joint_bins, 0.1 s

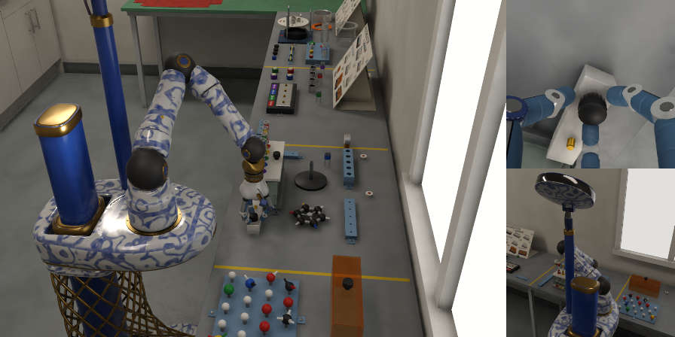R joints -88 56 -63 133 78 49 153, 329 184 58, 0 -1 -100, -100 9 0, 36, tips 0 -25 147, 22 13 146, -23 13 147. Torso joints 582. Base. Camera 510 -1214 1173, -11 83 -55, 99 12 -1

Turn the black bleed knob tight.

129 125 130 128 126 124 88 65 128 128 128 128 128 128 128 128 128 128 128 128 128
